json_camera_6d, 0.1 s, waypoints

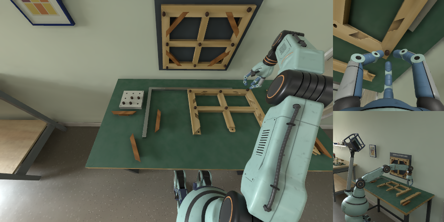R 524 -164 693, 0 55 83, 1 -83 55, 25, tips 0 -21 146, 18 10 146, -18 10 146. Base. Camera 560, 0 -55 -83
{"arm": {"position": [0.524, -0.164, 0.693], "rotation": [-1.000, -0.005, 0.008, 0.008, -0.835, 0.551], "gripper": 0.025, "thumb": [0.000, -0.021, 0.146], "index": [0.018, 0.010, 0.146], "middle": [-0.018, 0.010, 0.146]}, "base": [0.000, 0.000, 0.000]}

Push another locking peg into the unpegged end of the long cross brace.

{"arm": {"position": [0.394, -0.156, 0.672], "rotation": [-1.000, -0.005, 0.006, 0.008, -0.835, 0.550], "gripper": 0.025, "thumb": [0.000, -0.020, 0.146], "index": [0.018, 0.010, 0.146], "middle": [-0.017, 0.010, 0.146]}, "base": [0.000, 0.000, 0.000]}
